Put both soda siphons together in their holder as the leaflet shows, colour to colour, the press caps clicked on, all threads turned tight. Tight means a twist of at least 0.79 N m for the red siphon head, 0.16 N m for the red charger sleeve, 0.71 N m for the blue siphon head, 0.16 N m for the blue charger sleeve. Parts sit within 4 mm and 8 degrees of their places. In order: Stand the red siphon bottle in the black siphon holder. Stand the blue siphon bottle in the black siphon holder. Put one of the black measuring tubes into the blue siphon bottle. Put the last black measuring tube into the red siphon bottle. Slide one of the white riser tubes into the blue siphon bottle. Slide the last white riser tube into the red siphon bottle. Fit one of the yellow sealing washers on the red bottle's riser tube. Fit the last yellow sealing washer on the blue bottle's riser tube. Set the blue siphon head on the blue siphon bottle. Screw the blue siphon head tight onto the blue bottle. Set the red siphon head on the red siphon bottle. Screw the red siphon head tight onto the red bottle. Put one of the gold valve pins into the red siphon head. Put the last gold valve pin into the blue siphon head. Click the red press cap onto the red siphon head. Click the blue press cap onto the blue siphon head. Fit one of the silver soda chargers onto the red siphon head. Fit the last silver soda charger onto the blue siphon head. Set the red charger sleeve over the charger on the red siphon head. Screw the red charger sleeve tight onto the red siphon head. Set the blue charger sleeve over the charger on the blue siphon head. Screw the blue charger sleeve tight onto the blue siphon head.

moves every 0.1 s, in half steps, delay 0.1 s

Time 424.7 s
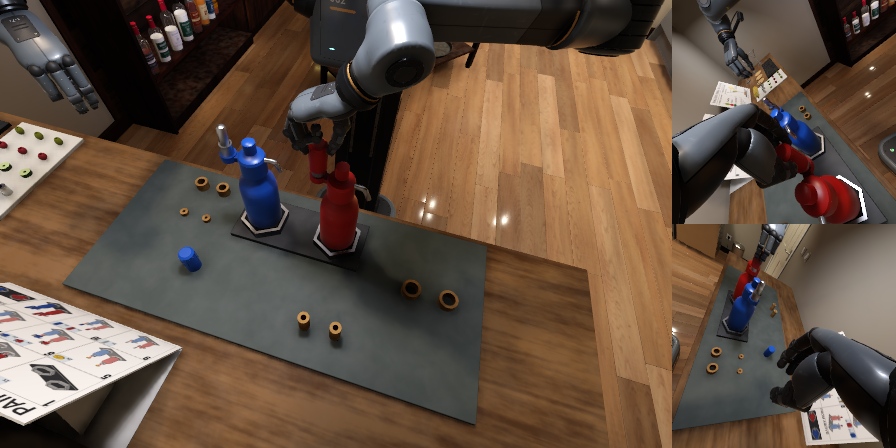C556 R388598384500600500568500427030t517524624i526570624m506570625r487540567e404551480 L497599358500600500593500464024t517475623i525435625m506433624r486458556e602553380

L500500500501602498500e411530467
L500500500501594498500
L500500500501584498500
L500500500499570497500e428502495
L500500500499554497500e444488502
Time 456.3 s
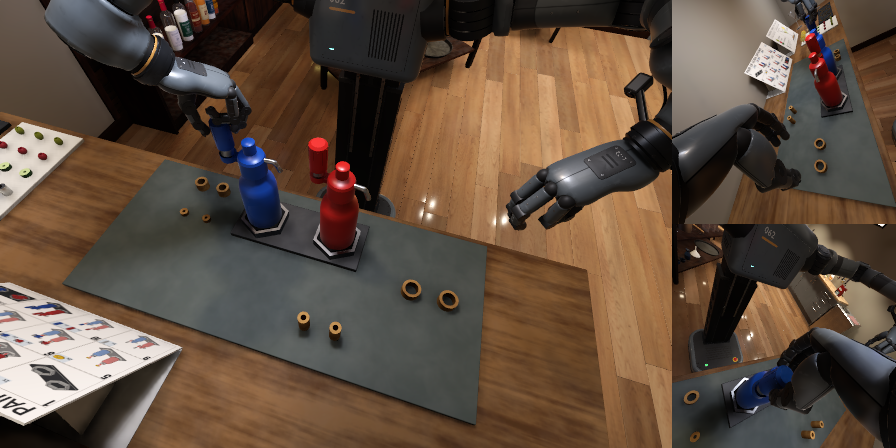C556 R453599370500600499592500540031t517521623i526570625m506569625r487540567e412551442 L580597325501600501597499525048t517485624i526421624m506421625r487460566e636557409

Rt500504500i500496500m500495500
Rt500499500i500500501m500499500
Rt500509498i500496499m500496498r500500499
Rt501519495i499491497m500492496r500500497
Rt502526492i499487496m500489495
Rr500500497
R500498500500510500500t503525493i499487497m500488496r500500497e500490509
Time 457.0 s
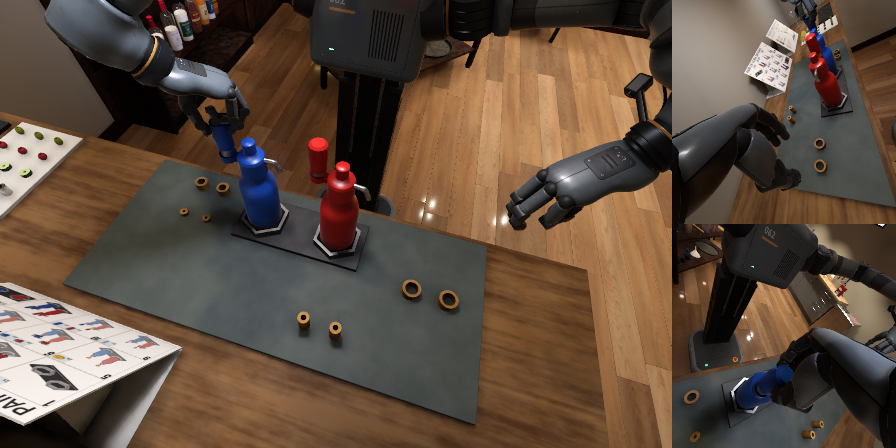C556 R453599370500600500592500540024t516525623i525567624m506565624r487540564e412551442 L580597325501600501597499525048t517485624i526421624m506421625r487460566e636557409

R500498500500526500500i499487496r500500497
R500498500500548500500r500500497
R500500500500570500500
R499500502498584499500r500501497e477488576
R499500502498592499500
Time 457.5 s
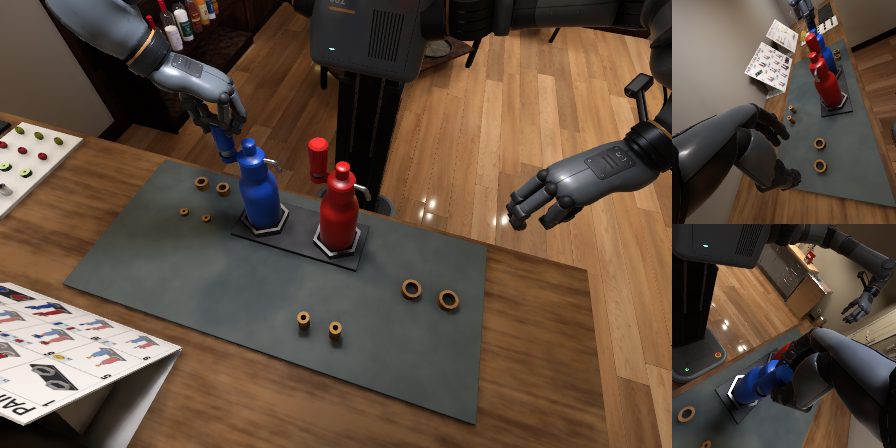C556 R453599369499600500600501498024t516525623i525567624m506564624r487540560e409549449 L580597325501600501597499525048t517485624i526421624m506421625r487460566e636557409

R500500500500596500500
R500500500500598500500t504525492r500501499
R500500500498596499500
R500500500497592501500e498496549
R500500500499590502500r500501499
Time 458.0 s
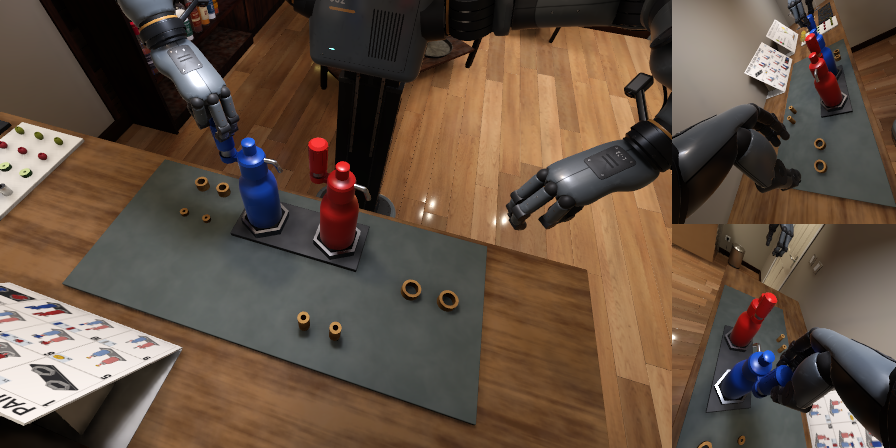C556 R452599370499600501561501421024t516525623i525567624m506564624r487542557e406547469 L580597325501600501597499525048t517485624i526421624m506421625r487460566e636557408

R502500501500590500500
R502500501500590500500
R500500500499594502500
R500500500499596502500e519470453
R501500498499598502500
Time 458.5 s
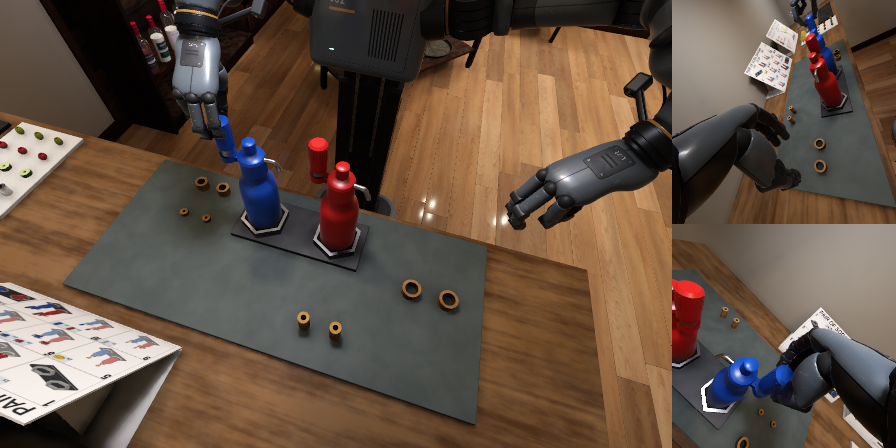C556 R452599370500600502479502402024t516525623i525567624m506564624r486543556e406546471 L580597325501600501597499525048t517485624i526421624m506421625r487460566e636557408

R501500498501600503500
R501500498501600503500e545458418
R501500498501598503500
R501500498502598501500
R503500499502598501500e559474425
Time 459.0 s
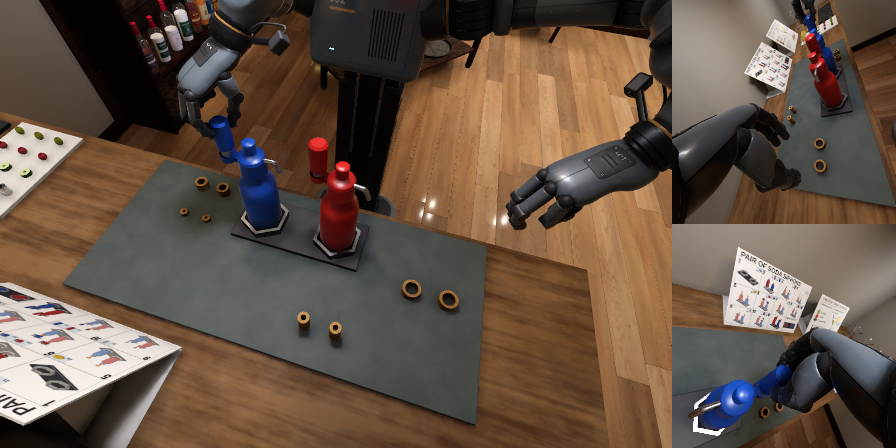C556 R452599370501600501406501466024t516525623i525567624m506564624r486543556e419534448 L580597325501600501597499525048t517485624i526421624m506421625r487460566e636557409

R502500501504590502500
R503500499504578502500e563470452
R503500499502560501500e566460470
R502500501502544501500e555466482
R502500501502524501500
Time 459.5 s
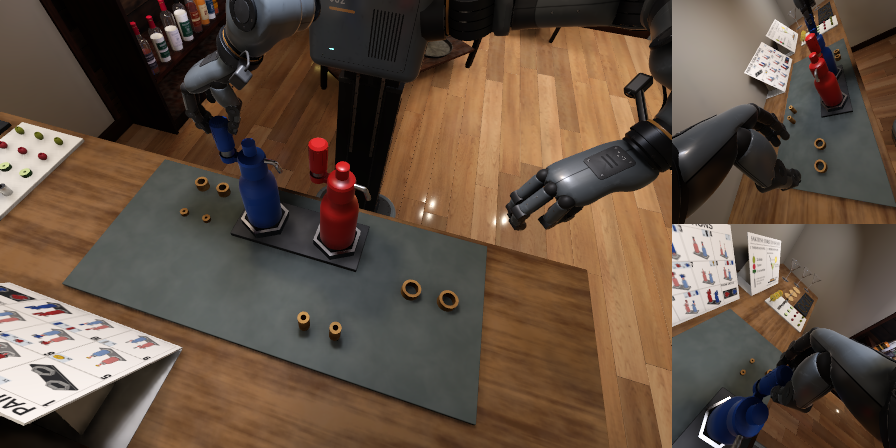C556 R452599370501600501404500527024t516525623i525567624m506564624r486543556e431528438 L580597325501600501597499525048t517485624i526421624m506421625r487460566e636557409

hold
hold
hold
hold
Rt504518496i499491498m500492497
Rt501505499i500497499m500497499
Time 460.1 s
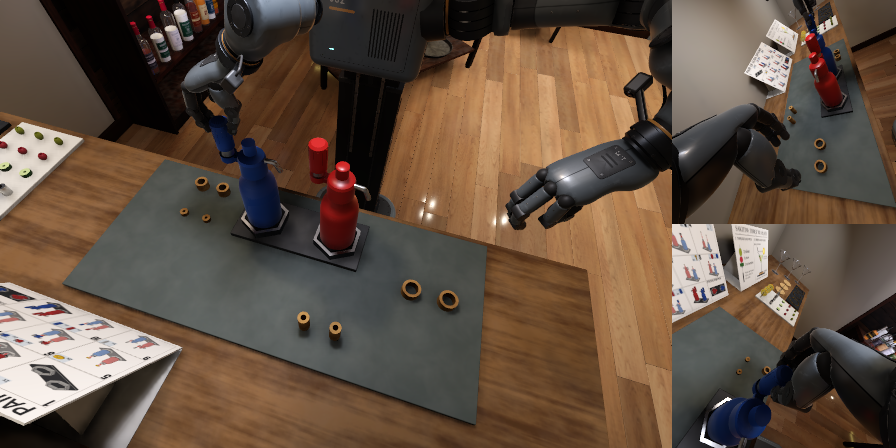C556 R452599370500600502406500533024t516525623i525567624m506564624r486543556e435526437 L580597325501600501597499525048t517485624i526421624m506421625r487460566e636557409

Rt500499500i500501500m500501500
Rt499499500i500501500m500501500
Rt500498500i500502500m500502500
Rt500498500i500502500m500502500
Rt500494500i501506500m500508500r500499502
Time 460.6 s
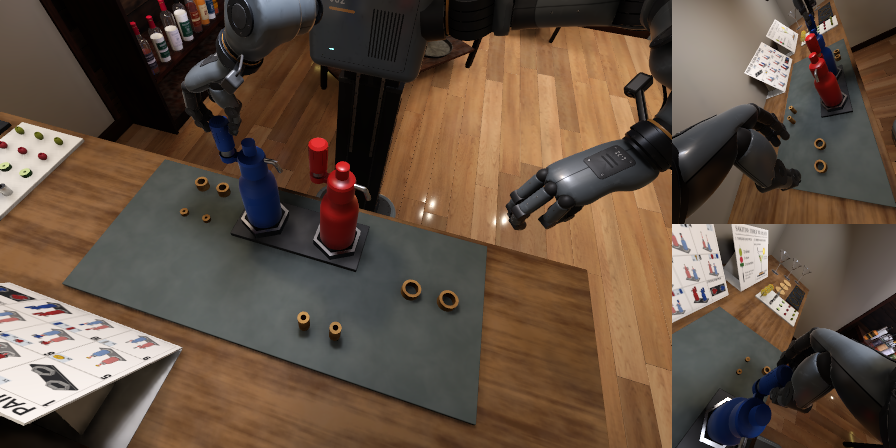C556 R452599370500600502406500533029t516523623i526570625m506567625r486543556e435526437 L580597325501600501597499525048t517485624i526421624m506421625r487460566e636557409

Rt500491500i501510500m500514499r500499505
Rt500493500i501508500r500499505
Ri500504500m500506500r500499505
Rm500500501r500499505
Rr500499505
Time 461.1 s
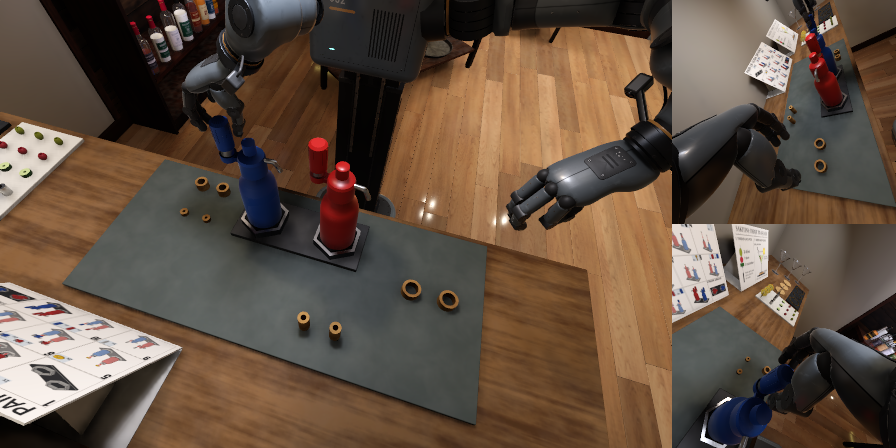C556 R453599370500600502406500533049t517515623i526579625m506581624r487541562e435526437 L580597325501600501597499525048t517485624i526421624m506421625r487460566e636557409

R500500500500496500500
R500500500500476500500
R498500499500450500500e477496529
R497500501500424500500
R498500504500408500500
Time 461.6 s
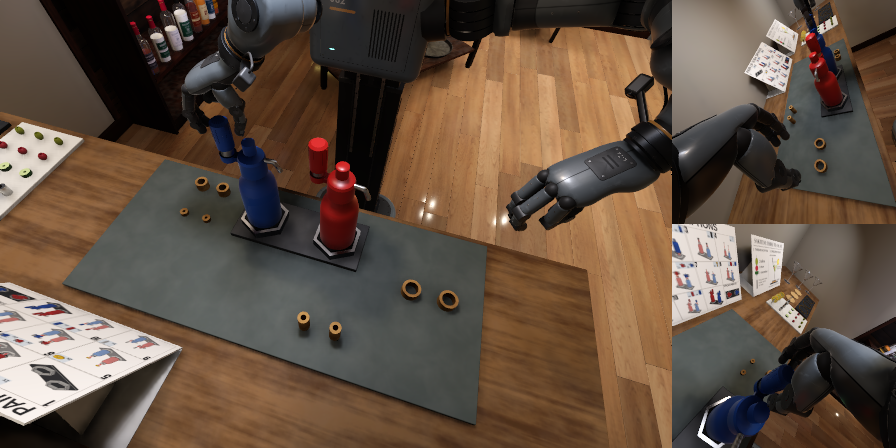C556 R452599369500600502401500515049t516514623i526579625m506579625r487540567e432525440 L580598324501600501597499525048t517485624i526421624m506421625r487460566e636557409

R498498504498398499500e436520575
R499498502498394499500
R500500500500394500500
R500502500500394500500
R498500499499394497500e451552581
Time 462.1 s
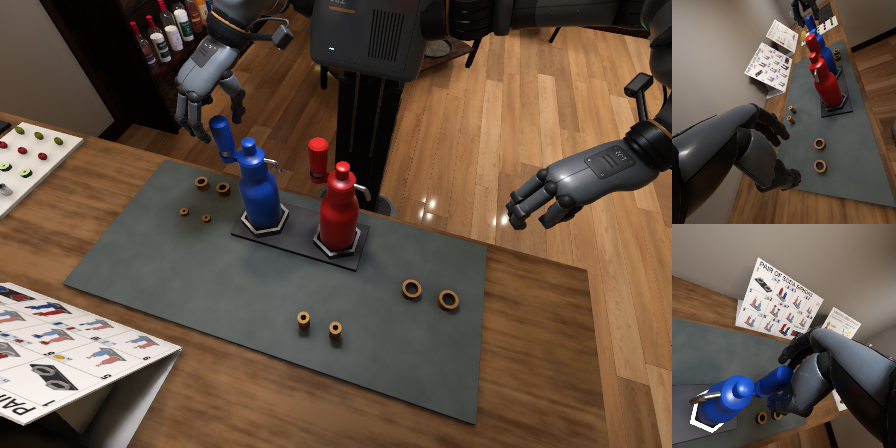C556 R452599370499600503437501422049t516514623i526579625m506579625r487540567e413536463 L580597325501600501597499525048t517485624i526421624m506421625r487460566e636557409

R498500499499396497500
R500498500498400499500
R498500499498404499500
R498500499499410497500
R498500499501414498500
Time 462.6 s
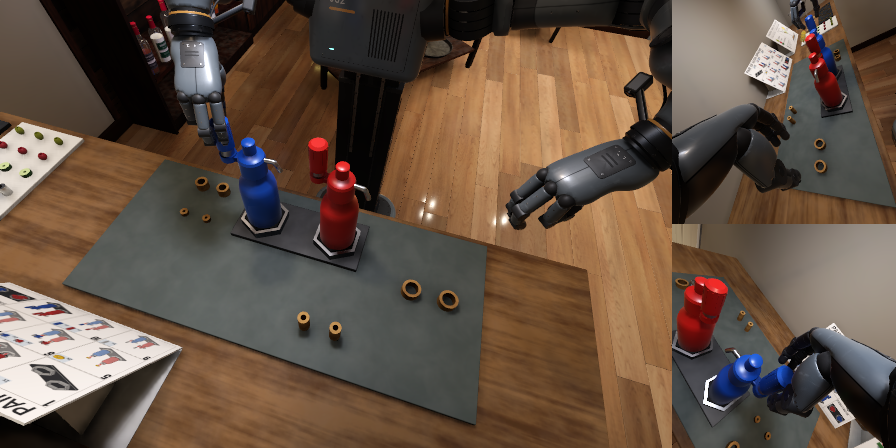C556 R452599370498600501518502402049t516514623i526579625m506579625r487540567e407543474 L580597325501600501597499525048t517485624i526421624m506421625r487460566e636557408

R499498497500414500500e495514468
R501498498500406500500e493522451
R500500500501400498500
R503500499502396496500
R503500499504396497500
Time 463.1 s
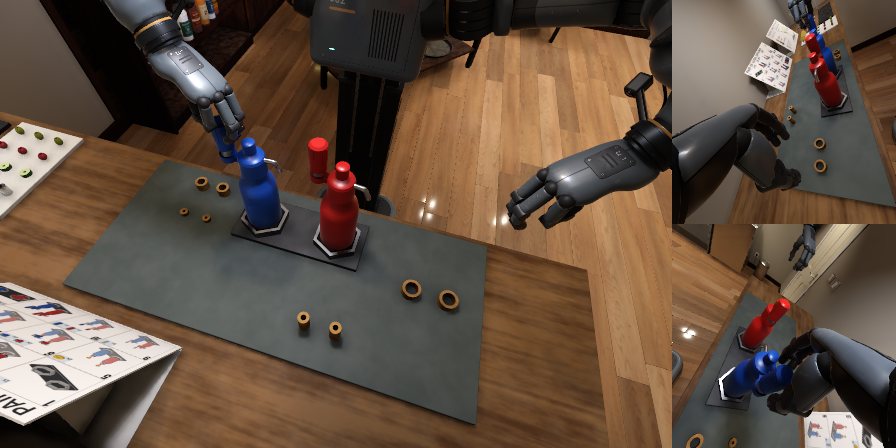C556 R452599370498600499591501458049t516514623i526579625m506579625r487540567e407548460 L580597325501600501597499525048t517485624i526421624m506421625r487460566e636557409

R504498500503404499500e522510414
R504498500503416499500
R503500499503434499500
R502500501503454499500
R501500503500476500500
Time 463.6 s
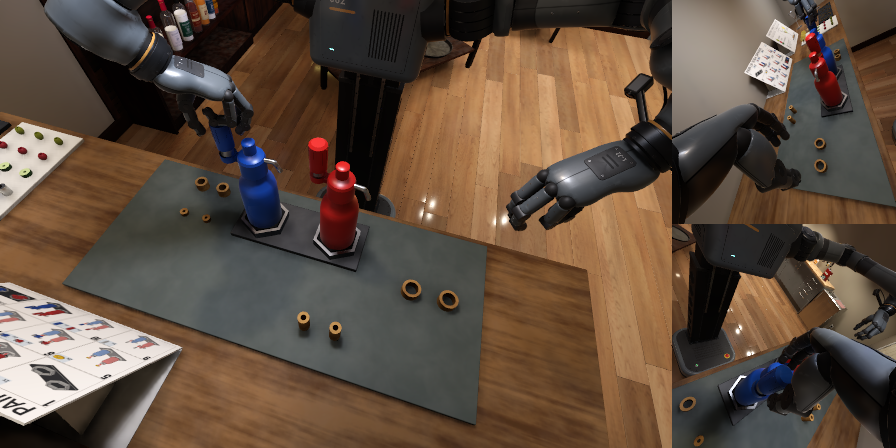C556 R453599369500600499596501529049t516514623i526579625m506579625r487540567e411550444 L580597325501600501597499525048t517485624i526421624m506421625r487460566e636557409

hold
hold
hold
Rt500504500i500496500m500495499
Rt500505500i500495500m500494499
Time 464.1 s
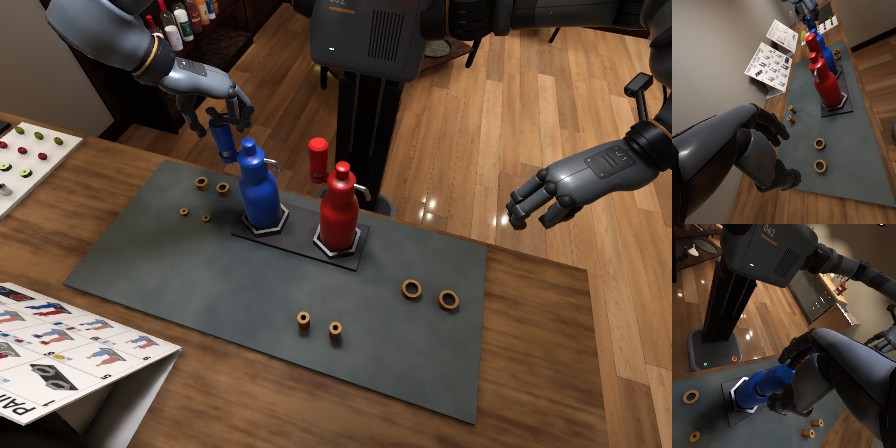C556 R453599370500600499592501539049t516514623i526579625m506579625r487540567e412551442 L580597325501600501597499525048t517485624i526421624m506421625r487460566e636557409

Ri500495500m500494500
Rt500504500i499495500m500495500
Rt500504500i499495500m500495500
Ri499494500m500495500
Rt500504500i499494500m500495500
